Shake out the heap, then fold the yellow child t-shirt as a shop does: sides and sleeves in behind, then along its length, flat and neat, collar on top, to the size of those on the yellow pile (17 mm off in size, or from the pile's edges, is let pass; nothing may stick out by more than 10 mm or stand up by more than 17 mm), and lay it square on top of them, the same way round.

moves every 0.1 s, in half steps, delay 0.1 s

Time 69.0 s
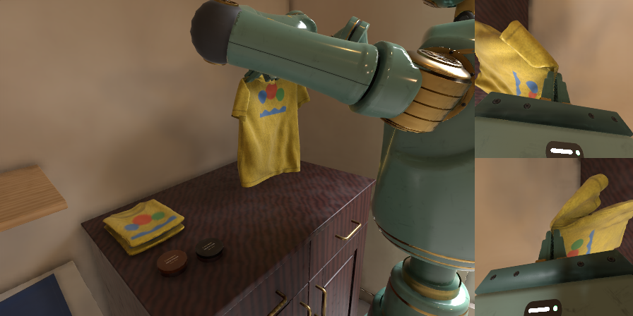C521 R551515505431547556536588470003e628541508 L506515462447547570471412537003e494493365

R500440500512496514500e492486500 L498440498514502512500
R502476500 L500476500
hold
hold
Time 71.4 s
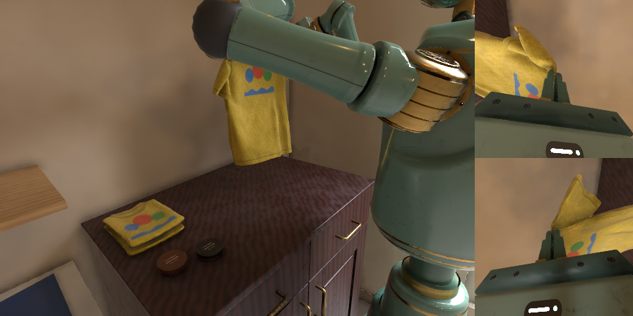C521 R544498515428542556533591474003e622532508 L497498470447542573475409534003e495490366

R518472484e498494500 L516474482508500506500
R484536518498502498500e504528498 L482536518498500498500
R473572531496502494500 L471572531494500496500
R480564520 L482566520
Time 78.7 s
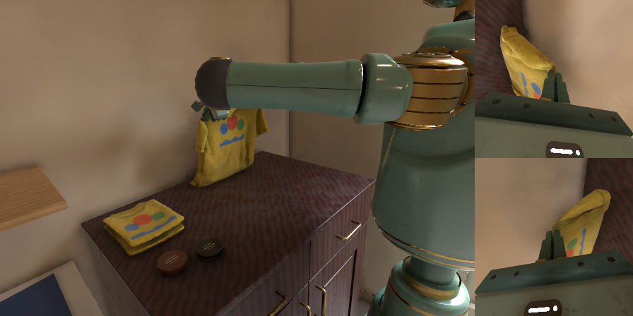C521 R517551532432556546547583469002e620551501 L469551485457557570470418548003e491514374

R543548457483502476500 L541548455476498485500
R543548457483502476500 L543548455476498485500
R545548455483502476500 L545548453476498485500
R545548455485502476500 L545548453476498485500
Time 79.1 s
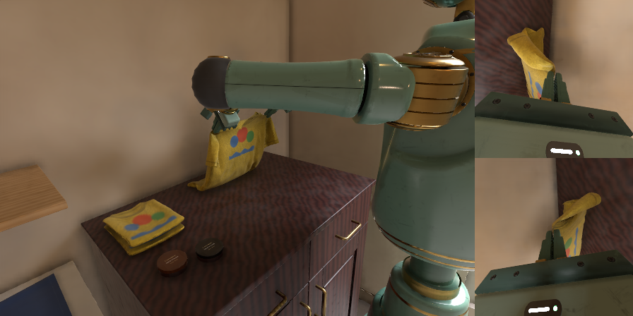C521 R526561523442571540558570459002e623555500 L478561476463571559461430560003e490513371

R543548455485502476500 L543548453476498487500e502488504
R543548455483502476500 L543548453476498487500e502488504
R545546455483502474500 L543546453476498485500e500498502
R543544459483502476500 L543544457476498485500e500504504
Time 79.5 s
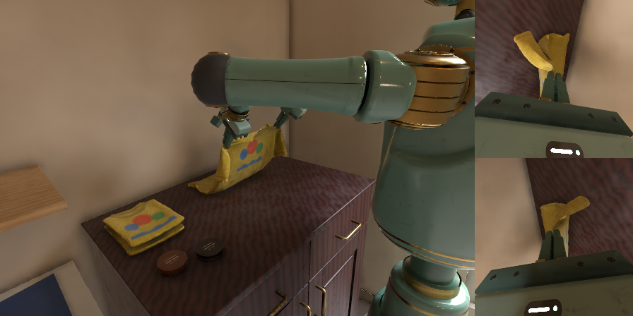C521 R535571513454583532568556452002e625558499 L486572467470583546454445569003e491512371

R527528475490502484500 L525526471484498490500e500502502
R512510490 L512508490e502494504
L502502496e500500500
Le500500500
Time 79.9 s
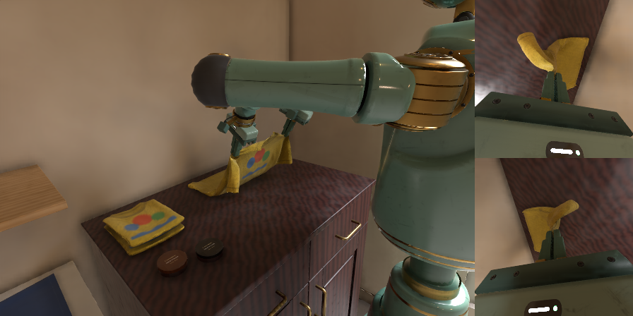C521 R541577508464589526572545447002e626559499 L492578461475590537450456574003e491512371

hold
hold
hold
hold
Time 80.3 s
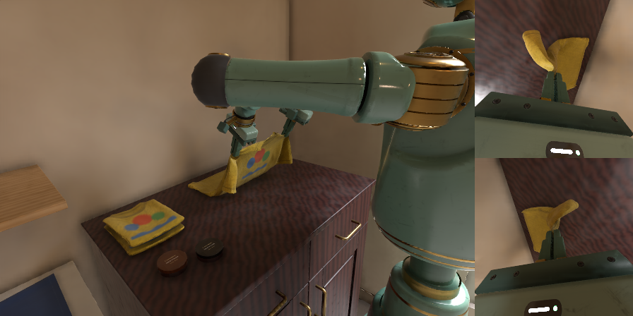C521 R541578508464590526573544447002e626559499 L492578461476590536449456574003e491512371

hold
hold
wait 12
R504502498 L504502496
R518518482496502494500 L518518482494500496500
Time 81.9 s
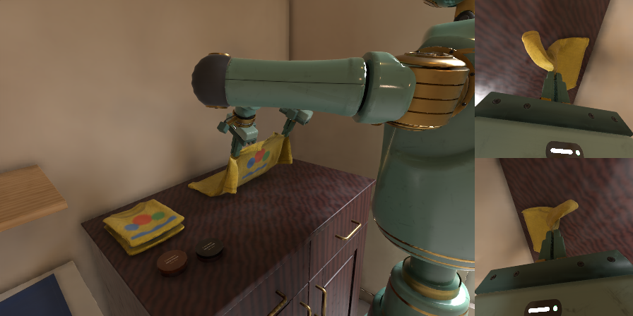C521 R541578508464590526573544447002e626559499 L492578461476590536449456574003e491512371

R535534465492502488500 L533534465488498492500
R543542457490502486500 L541542455486498490500
R545544455490502486500 L545544453486498490500
R543546455490502486500 L543544453486498490500
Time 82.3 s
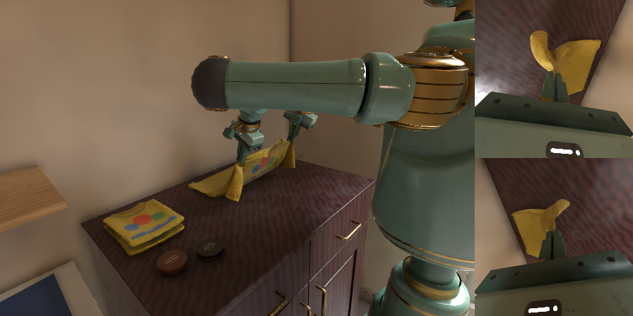C521 R546583502470593522575537445002e629561499 L498584455479593531447463576003e490514371

R543546455490502484500e518518494 L543544455484498490500
R543546455490502484500 L543544455484498490500
R545546455488502484500 L543544455486498490500
R545544455488502486500 L543544453486498488500
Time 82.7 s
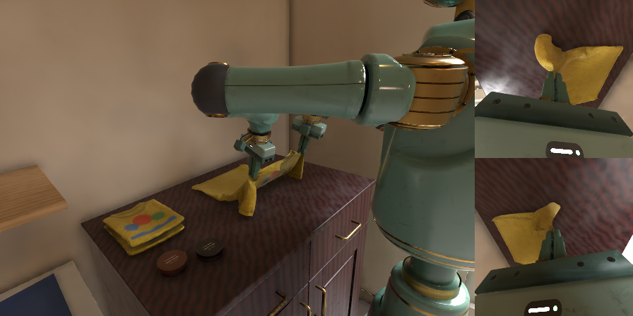C521 R555593493480597516577526441002e633565498 L507593446486597520444475579003e490517371

R543542453490502486500 L543542453486498490500
R543538455494502488500 L543536455490498492500
R543532457496502492500e524518491 L543532455492498494500
R543530457496502496500 L543528455
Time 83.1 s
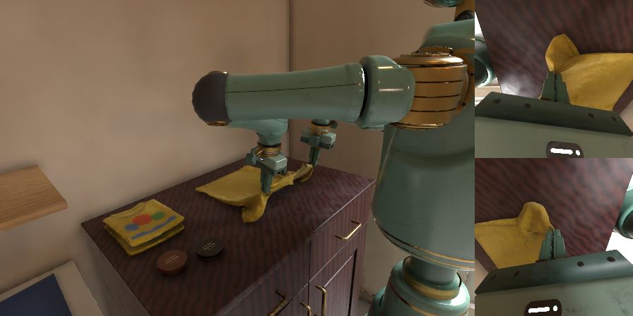C521 R564602483489599509578514439002e637567498 L516602436492599512441486580003e490520370

R543528457496502496500 L543528455496498498500
R543528457496502496500 L541530455496498498500
R543530455496504496500 L541530457496498496500e500510500
R543530455498504494500 L543528455496498496500e502514502
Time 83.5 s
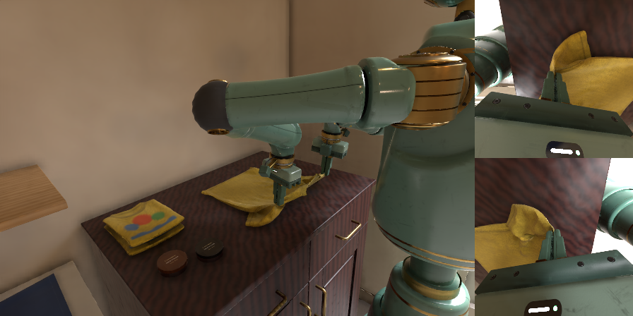C521 R573608474491599507577511437002e644571496 L524608427494599509440489579003e490524369

R539526459498502494500 L541524459496498498500
R525516473 L525516473496498498500
hold
L500500498
